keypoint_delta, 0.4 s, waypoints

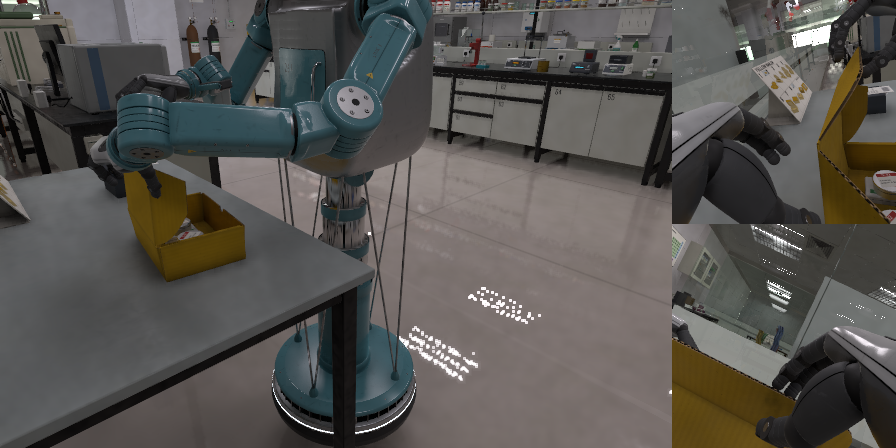R -391 167 885, -25 72 -65, -64 -63 -45, 31, tips 15 24 125, 21 70 125, 4 70 125. L -344 239 714, -6 82 57, 92 27 -29, 63, tips 15 -8 125, 21 -85 126, 4 -85 125. Base. Camera 1247, 0 41 91, 100 1 0

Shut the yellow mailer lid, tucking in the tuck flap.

R500501499493494496507507505t500508499i500496500m500495500 L500500499504501500496499502t500500500i500500500m500500500 B500500500
